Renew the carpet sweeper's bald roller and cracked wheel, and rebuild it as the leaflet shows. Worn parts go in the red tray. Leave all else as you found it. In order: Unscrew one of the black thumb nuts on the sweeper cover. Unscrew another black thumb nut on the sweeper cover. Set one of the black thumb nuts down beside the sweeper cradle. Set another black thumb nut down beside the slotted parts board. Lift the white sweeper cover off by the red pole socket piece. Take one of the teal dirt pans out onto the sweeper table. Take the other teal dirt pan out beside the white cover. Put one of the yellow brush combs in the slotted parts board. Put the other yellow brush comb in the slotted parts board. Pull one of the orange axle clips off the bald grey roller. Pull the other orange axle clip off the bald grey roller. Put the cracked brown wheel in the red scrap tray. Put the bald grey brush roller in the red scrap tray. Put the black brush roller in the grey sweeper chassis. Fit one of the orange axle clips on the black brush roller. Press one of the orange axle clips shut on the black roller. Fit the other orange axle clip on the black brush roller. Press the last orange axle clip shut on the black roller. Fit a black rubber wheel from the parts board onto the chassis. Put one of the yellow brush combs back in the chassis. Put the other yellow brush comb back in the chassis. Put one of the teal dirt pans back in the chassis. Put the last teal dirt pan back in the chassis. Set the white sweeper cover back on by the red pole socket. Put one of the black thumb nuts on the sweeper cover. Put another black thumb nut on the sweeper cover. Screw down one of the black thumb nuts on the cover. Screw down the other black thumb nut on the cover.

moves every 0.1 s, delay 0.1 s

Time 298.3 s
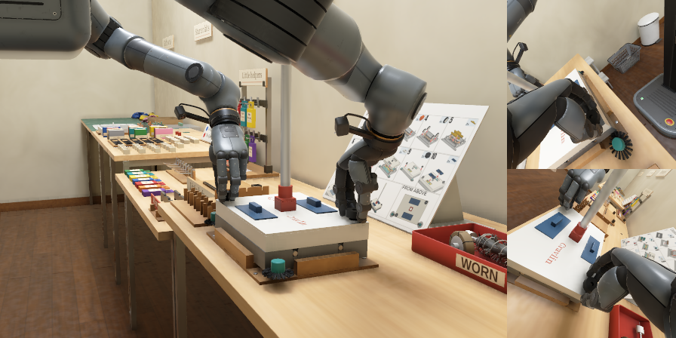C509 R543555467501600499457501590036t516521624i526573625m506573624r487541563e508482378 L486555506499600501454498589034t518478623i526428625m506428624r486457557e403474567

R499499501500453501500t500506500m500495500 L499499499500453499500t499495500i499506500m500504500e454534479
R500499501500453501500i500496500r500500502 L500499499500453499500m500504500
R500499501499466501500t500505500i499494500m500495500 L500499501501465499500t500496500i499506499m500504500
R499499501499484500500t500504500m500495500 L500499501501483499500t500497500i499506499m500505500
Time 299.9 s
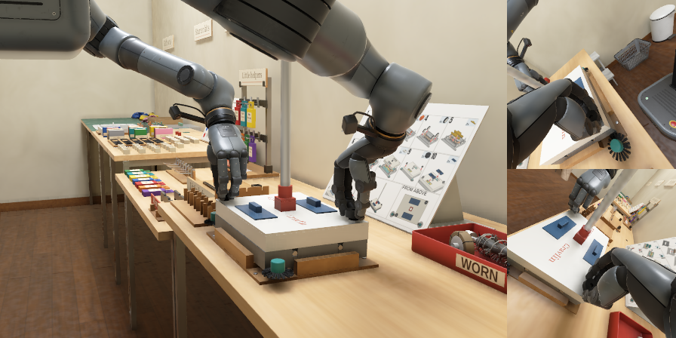C509 R543554467500600498481502598021t516528624i525565625m506567624r487540560e504485370 L486554506500600502478498597020t517472623i525436624m506434624r487460560e413472567

R500500500501548499500e470528484 L502500499499548501500r500499498
R500501500501549499500r500501498 L502500499499550501500
R500501500501552499500 L502500499499553501500
R500500500500545499500t501506499i500497499m500496499r500501500 L502500499500545500500t499494499i500503500m500502500
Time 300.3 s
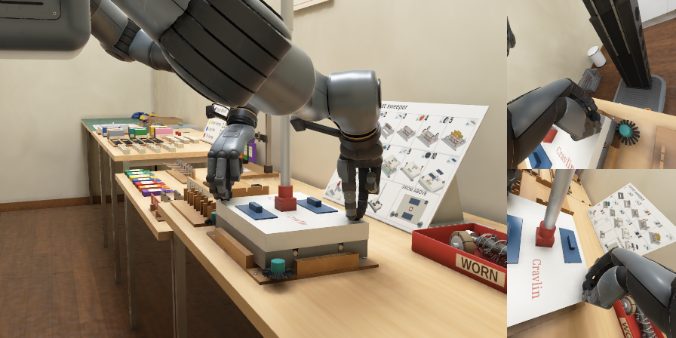C509 R543554468499600500551501586021t516528624i525565625m506567625r487541557e490499367 L487554507501600501548499587020t518472623i525436624m506434624r487459558e430476562

R500500499500525499500t500501500i500499500m500499500r500499501 L502499498500525500500t500499500i500501500m500501500r500501501
R500500499499498499500t500499500i500501500m500501500 L501500498500498500500t500501500i500499500m500499500
R500501499499469500500t500499500i500502500m500502500 L500500497500470500500t499502500m500498500
R500501499500453500500t500498500i500502500m500502500 L499500497500453500500t499502500i500498500m500498500
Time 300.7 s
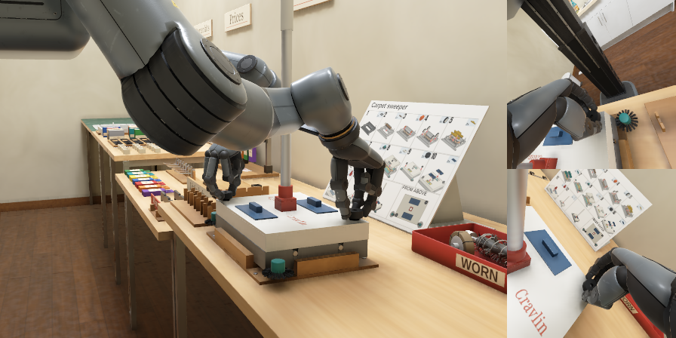C509 R543554468500600500572500569023t516527624i525566625m506568625r487541558e486503369 L487554507501600500570499572022t519473623i525435625m506433625r487460559e434476560

R501500498500450500500t500497500i500502500m500502500 L499500498500450501500t500502500i500498500m500497500
R501499499499452500500t500494500i501506500m500506500r500500503 L498500500500452501500t500504500i501494500m500496500r500500503e462490513
R501499499500452501500i501506499m500506499r500500505e528474518 L497500500500452500500t500504500r500500505
R501499500500452501500i500504500m500503500r500499506 L498500499500453499500r500500505
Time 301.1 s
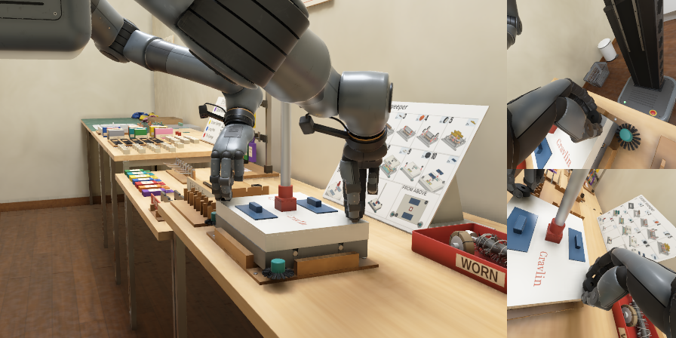C509 R543555467501600499502501600033t516523624i526572625m506573625r487540560e503484369 L487554506499600501497499600032t517478623i526430625m506429625r487460560e414472567

R500498501501452501500t501499500i500501500m500499500r500500505 L499500499500453499500t500501500m500499500r500500505e458505500
R500498501500453501500i500499500r500500504 L499500499500454500500i500499500m500499500e455518493
R500498501500453501500t501507500i500495500m500495500 L499500498500454500500t500494500i500504500m500505500
R500499501500452501500t500506500i499494500m500494500 L500499498500454499500t500495500
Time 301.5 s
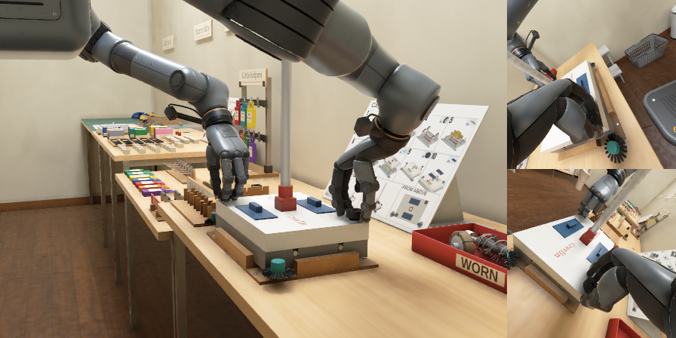C509 R543555467501600500437501577036t517521624i526574625m506573625r487540566e510481385 L486554506498600501434498575036t517479623i526427625m506427625r487460566e396478564

R499499501500457501500m500494500 L500499500501457498500t500495500i500505500m500505500
R499499501499473501500t500504500i499494500m500494500 L500499501501473499500t500496500i500505500m500505500
R499499500499489500500t500499500i499494500m500497500 L499500501501489499500t500496500i500505500m500501499
R500500500500497500500i499494500m500500499 L500501500501497500500i500499500
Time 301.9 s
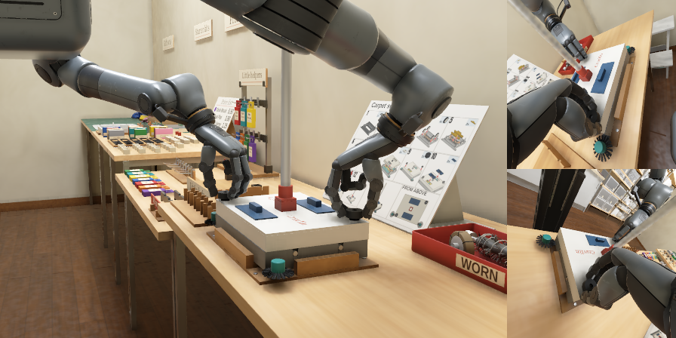C509 R543554467500600500407500538024t517526624i525567625m506567625r487540566e512479399 L486554506499600499406500535025t517473624i525433625m506432625r487460566e385489555

R500500500500498500500t500504499i500498499m500498499 L500501500501498500500t500499500i500502500m500503499
Rt500510498i500497499m500495499r500500498 Lt500494499i500504499m500506499r500500499
R501500500499503500500t501513497i500496498m500493498r500500497 L500500500500504500500t501491497i499506498m500507498r500500497
R500500500500521500500t501510498m500495499 L499501499500522500500
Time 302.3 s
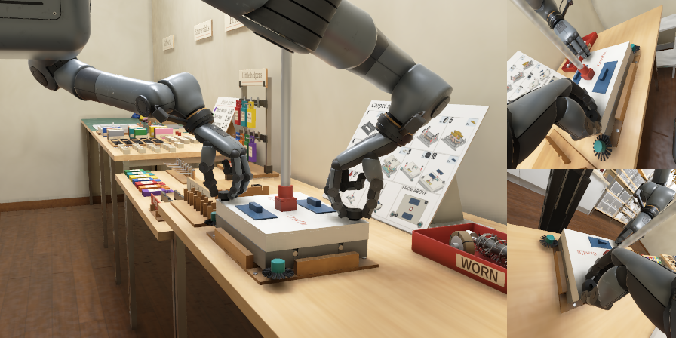C509 R543554467500600501407500536023t517526624i525566625m506566625r487540566e512479399 L486554505500600500405500532024t517473624i525433625m506432625r487460566e385490555

R500500500500539499500m500495498r500500497 L499501499500539500500t501490498i500506499m500507498r500500497e534460531
R500500499500546500500r500500497 L499501500500546501500t501490497r500500497
R500500499501546500500t501511498i500495499m500494498e489504452 L500501501499546501500e546465520
R500500499501547499500t501512497i500494499r500500497 L500501501499546501500i500504499m500505499r500500497
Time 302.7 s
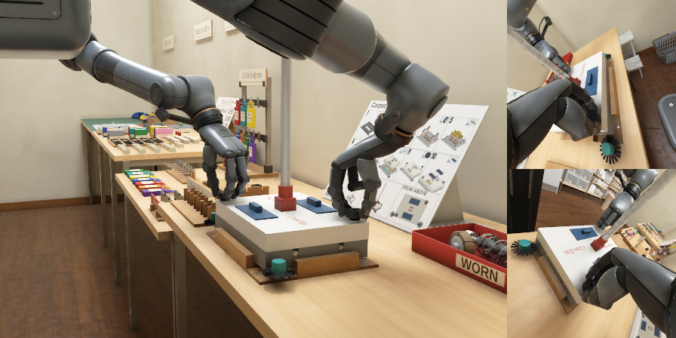C509 R543554467501600499433501574022t517527624i525566625m506566625r487540562e510482385 L486554506500600501431499572022t517473623i525435625m506434624r487460562e398477565

R500501499500548499500m500493498e482507461 L500500501499548500500
R500501499501548500500i499493498m500492497r500501497e475518469 L500500500499549500500t500489498r500499497
R500500500501548500500 L501500500499549501500
R499500500501548499500r500501498e468530488 L502500500500549501500
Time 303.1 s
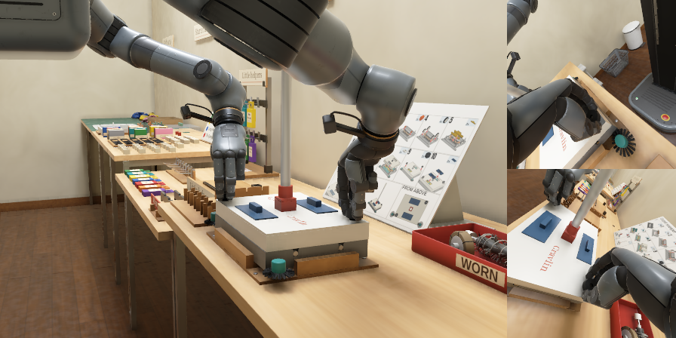C509 R543554467500600499497501600021t517528624i525566625m506566625r487540559e502486369 L486554506501600501493499600022t518473623i525434625m506434625r487460559e415472567

R499500500501551499500 L502500499500551500500m500505498r500499499
R499500500501553499500t501509498i500494499m500494498r500501499 L502500499500552500500t499491498m500504499r500499499
R500500499500538499500t501504499i500498499m500497499 L501500499500537501500t499496499i500502499m500502499
R500500499500515499500t500499500i500501500m500501500r500500501 Lt500501500i500499500m500499500r500501501
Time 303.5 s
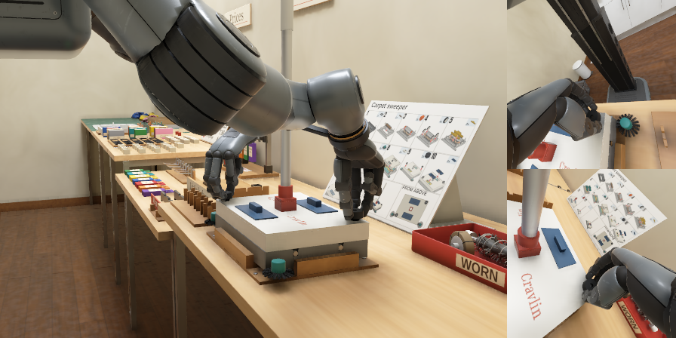C509 R543554468499600500571501571022t516528624i525566625m506567625r487542557e486503370 L487554506501600500568499573022t518472623i525434625m506434625r487458557e434476560

R500500499500486499500r500499501 L500500498500487500500r500501501
R499500499499461500500t500498500i500501500m500502500 L499500498500462500500t500502500i500499500m500498500
R499500499499450500500t500497500i500502500m500502500 L498500499500451500500t500502500i500498500m500497500
R500500499500450501500t500495500i500504500m500504500 L498500499500451500500t500504500i500495500m500494500
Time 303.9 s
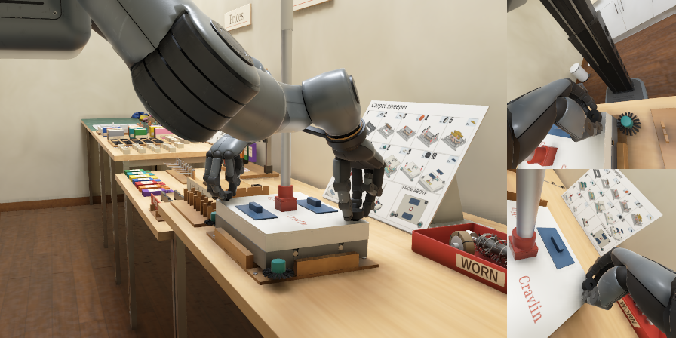C509 R543555467500600499555501584025t517527624i525568625m506569625r487541558e491498367 L487554506501600500552499586026t518475624i525433625m506433625r487459558e429476562

R501499499500452501500t500494500i501506500m500505500r500499504 L498500500500451500500t500505500r500501504e461488513
R501498500500452501500t500496500m500503500r500499506e525479521 L498500500500452500500t499503500r500501506
R500498500500452501500i500502500 L498500499500453500500i500498500e461496505
R500498501501453501500i500499500r500500505 L499500498500453500500i500499500r500500505e457510497
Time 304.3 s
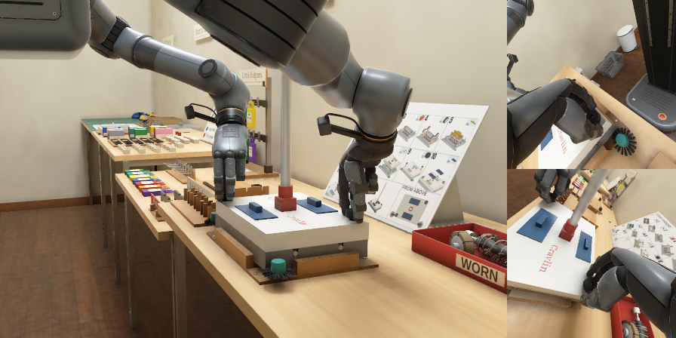C509 R543555466501600498486502599036t516521624i526574625m506573625r487540561e504484370 L487554506500600501482499598035t518479624i526428625m506427625r487460561e413472567

R500498502501454501500t500503500i500498500m500497500r500500504 L500500498500453499500t500497500i500502500m500502500
R499498502500453501500t500506500i499494500m500494500 L500499498500454499500t500495500i500505500m500505500e455532481
R499499501499452501500i499494500 L499499498500453499500t500495500m500505500
R500499501499462501500t500505500i499494500m500494500 L500499501501462499500t500496500i500505500m500505500r500500501
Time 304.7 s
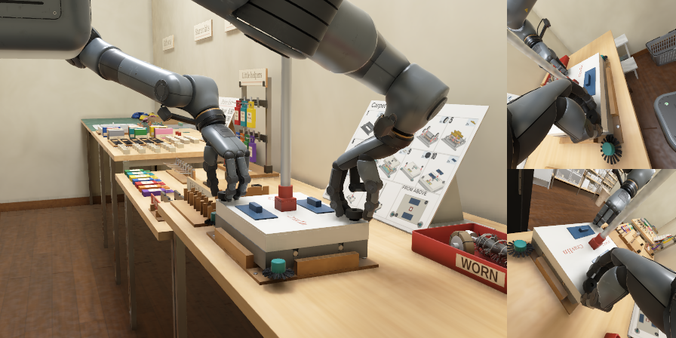C509 R543555467501600500420501560029t516524624i526570625m506569625r487540567e512480393 L486554505499600500418499557030t517476624i526430625m506430625r487460566e390485560

R500499501500481501500t500504500i499494500m500494499 L500499501501480499500t500496500i499505500m500505500
R500499500500494500500t500499500i499494500m500496500 L500500500t500496500i499505500m500501500
R500500500500498500500t500500499i500498499m500498499 L500500500501498500500t500496500i500501500m500500499
R500500500499498500500t500505499i500497499m500496499r500500499 Lt499500500i500502500m500503499
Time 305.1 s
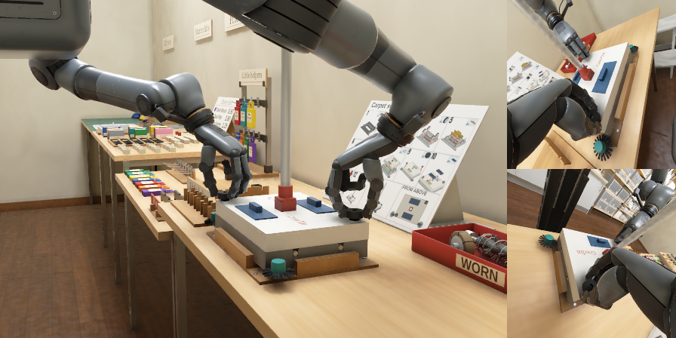C509 R543554467500600501407500537023t517526624i525565625m506566626r487540567e512479399 L486554505499600500406499534023t517473624i525434625m506432626r487460567e385490555

Rt501511497i500496498m500494497r500500497 L499500501500499500500t500496499i500504499m500506499r500500499
R500500500500499500500t501514497i500494498m500493497 Lt501492498i499507498m500508498r500500497
Rt501512497r500500497 L500501500500499500500t501489497i499508498m500508497
Rt500510498m500494498r500500497 Lr500500497
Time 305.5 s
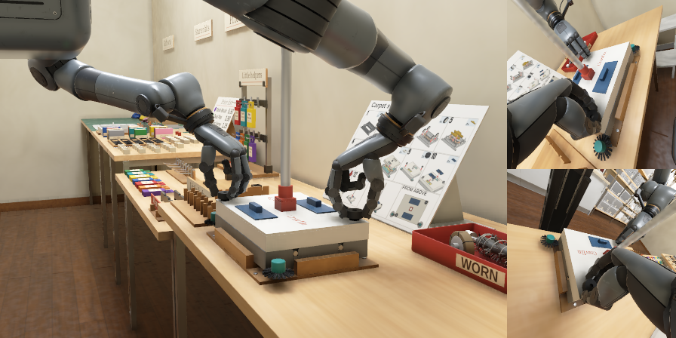C509 R543555467500600500406500535021t517527623i525565624m506565625r487540564e512479400 L486554505499600500405499532021t517472624i525435625m506433625r487460565e385491554

Rt500507498i500496499m500495498r500500497 Lr500500497
R500499500r500500497 Lr500500497
R500499500500511500500r500500497 L499500500500511500500r500500497
R500499500500530500500 L499501499500531500500
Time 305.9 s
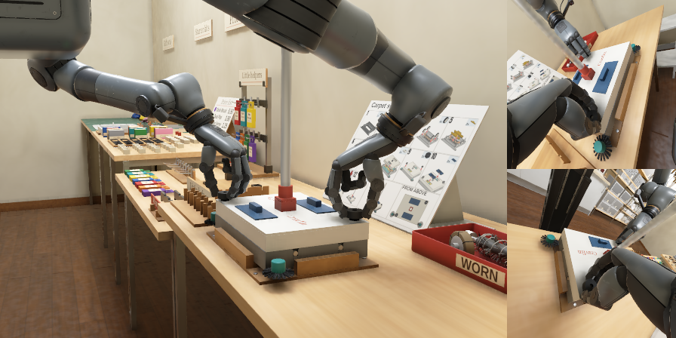C509 R543555467500600500406500535022t517527623i525565624m506565625r487540561e512479400 L486554505499600500405499532020t517471623i525435625m506433625r487460562e385491554

R500500500500542500500t501509498r500501497 L499501499500543500500r500500497
R500500499500546500500t501510498i500496499m500494498e490505451 L499501501500546500500
R500499499501547499500t501511498i500495499m500493498 L500501501499546501500e545471515
R500500499501547499500i500494499r500501499 L500501501499547501500i500505498r500499499
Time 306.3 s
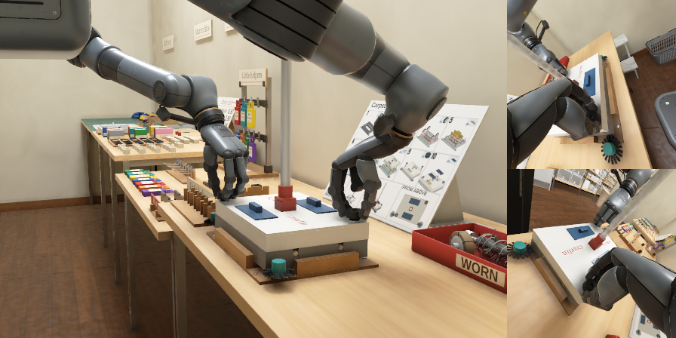C509 R543555467500600499445501584021t516528623i525565624m506566625r487541557e508482378 L486554506500600502442499582020t517472623i525436625m506434624r487460558e404472567

R500500499501548499500m500492497e478514464 L500500500499548500500
R500500500500548500500r500502499e473522473 L501500500499549500500
R500500500501548500500 L501500500499549501500m500505499r500499499
R500500500501549499500 L502500500499549501500
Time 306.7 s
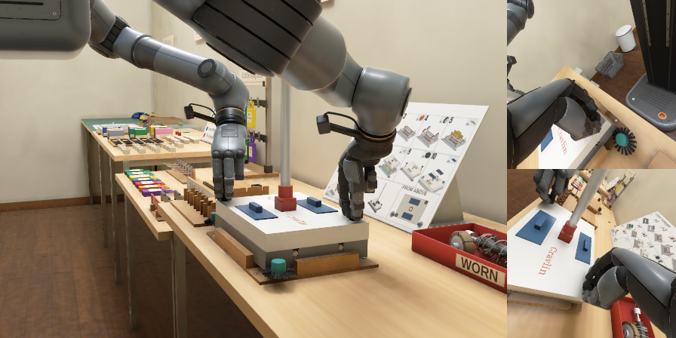C509 R543554467499600498513502599021t516528623i525565625m506566625r486542556e498490366 L486554506501600501510499599020t517472623i525436624m506434624r487459558e421474565

R500500499501552499500 L502500499500551500500
R500500499500548498500 L502500499500547500500
R500499499500528498500 L502500499500528500500
R500499498500510499500
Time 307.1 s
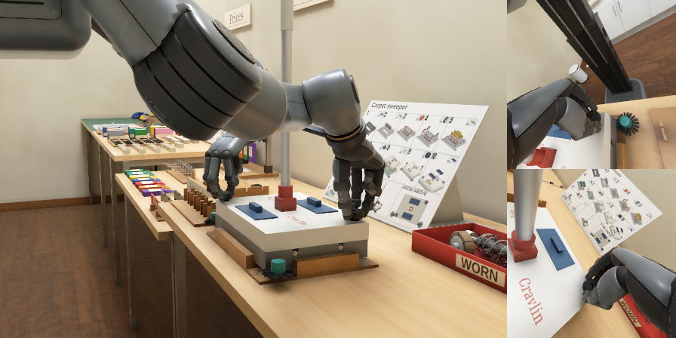C509 R543554468500600500573500569021t516528623i525565625m506566625r486543556e486503370 L487554507500600500571500570020t518472623i525435624m506434625r487458557e435476560

L501500498501501500500
Rt502510497
R500500499500500500500
hold
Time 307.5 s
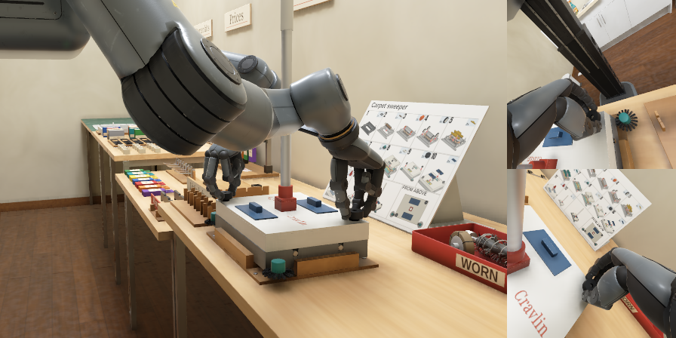C509 R543554468500600500575500566021t517528623i525565625m506566625r486543556e486504370 L487554507500600500573500568020t518471623i525435624m506434625r487458557e435476560

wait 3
R500500499
hold
hold
Rt502509498m500493497 Lt499491498r500499500
R500499498499497500500t501504499i500498499m500497499 L501500498500497500500t499496499i500502499m500502499
R500499498499479500500t500499500i500501500m500501500 L500500498500478500500t500501500i500499500m500499500r500501500
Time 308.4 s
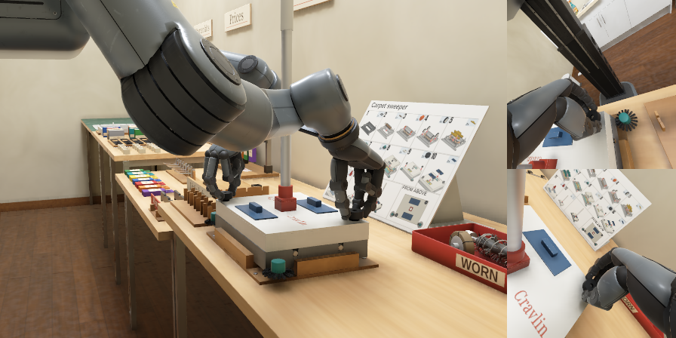C509 R543554468500600500575500566021t517528623i525565625m506566625r486543556e486503370 L487554507500600500573500568021t518472623i525435624m506434625r487458557e435476560

R500500498499458500500i500501500m500501500 L499500498500458500500t500501500i500499500m500499500r500501500
R500500498500450500500t499498500i500501500m500502500 L499500498501450500500t500502500i500498500m500498500
R501500498500451501500t499498500i500502500m500502500 L499501499501450500500t501501500i500498500m500498500
R501499499500452501500t500495500i500504500m500505500 L499501499500452500500t501503500i500495500m500495500e461488512
